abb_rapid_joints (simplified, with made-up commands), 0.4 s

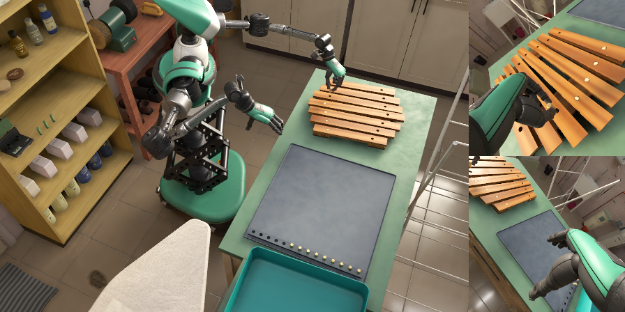R joints 106 110 -67 130 -85 82 -158, 346 -398 271, 0 0 -100, 100 0 0, 96, tips 15 -12 123, 21 106 124, 4 106 125, -12 107 122, -28 104 102. L joints 83 18 -71 55 82 -60 1, 658 29 82, -14 -13 -98, -82 57 4, 1, tips 15 -34 124, 16 -58 125, 6 -44 71, -10 -41 62, -21 -39 56. Torso joints 262. Base. Camera 355 -1498 1449, -7 63 -77, 100 5 -6
T_ROB_R: MoveAbsJ [106.1,109.7,-67.0,129.8,-84.9,82.5,-158.4], v10, fine, tool0;
T_ROB_R: g_MoveTo 96.0;
T_ROB_R: Set_thumb [15.0,-12.2,123.0];
T_ROB_R: Set_index [21.1,105.7,124.2];
T_ROB_R: Set_middle [4.0,106.3,125.3];
T_ROB_R: Set_ring [-12.5,106.7,121.6];
T_ROB_R: Set_little [-28.1,104.4,102.2];
T_ROB_L: MoveAbsJ [83.2,18.4,-71.3,55.4,81.9,-60.1,1.0], v10, fine, tool0;
T_ROB_L: g_MoveTo 1.4;
T_ROB_L: Set_thumb [15.4,-34.4,123.7];
T_ROB_L: Set_index [15.8,-57.7,125.5];
T_ROB_L: Set_middle [6.5,-43.9,70.7];
T_ROB_L: Set_ring [-10.3,-40.9,62.2];
T_ROB_L: Set_little [-21.3,-39.3,56.3];
Set_torso [262.2];
Set_base [0.0,0.0,0.0];

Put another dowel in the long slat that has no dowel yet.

T_ROB_R: MoveAbsJ [106.1,109.7,-67.0,129.9,-84.9,82.5,-158.3], v10, fine, tool0;
T_ROB_R: Set_thumb [14.9,-12.0,123.1];
T_ROB_R: Set_index [21.1,105.6,124.3];
T_ROB_R: Set_middle [3.9,106.3,125.3];
T_ROB_R: Set_ring [-12.6,106.7,121.6];
T_ROB_R: Set_little [-28.2,104.3,102.2];
T_ROB_L: MoveAbsJ [80.2,20.4,-70.2,57.7,82.0,-56.2,0.1], v40, fine, tool0;
T_ROB_L: g_MoveTo 0.3;
T_ROB_L: Set_thumb [15.0,-36.8,123.4];
T_ROB_L: Set_index [15.8,-55.2,124.7];
T_ROB_L: Set_middle [6.4,-43.7,71.1];
T_ROB_L: Set_ring [-10.4,-41.1,62.0];
T_ROB_L: Set_little [-20.9,-39.2,56.1];
Set_base [0.0,0.2,0.0];
